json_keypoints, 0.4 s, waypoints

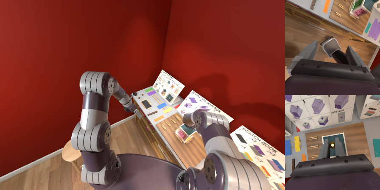R 481 -323 232, 37 -45 -82, -77 -64 0, 21. L 429 135 345, 5 -41 -91, -63 -72 29, 94. Base. Camera 22 15 967, 70 12 -71, 18 -98 0
{"right": {"points": [436.4, -269.6, 329.6, 496.2, -310.5, 231.8, 464.8, -336.4, 231.9]}, "left": {"points": [422.9, 185.0, 454.3, 393.1, 94.3, 361.9, 464.8, 176.5, 328.6]}, "base": [0.0, 0.0, 0.000]}

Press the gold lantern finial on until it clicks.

{"right": {"points": [435.9, -271.5, 318.8, 488.6, -317.9, 220.9, 473.2, -330.6, 220.7]}, "left": {"points": [422.4, 185.6, 454.4, 392.7, 95.0, 361.9, 464.4, 177.1, 328.6]}, "base": [0.0, -0.1, 0.000]}
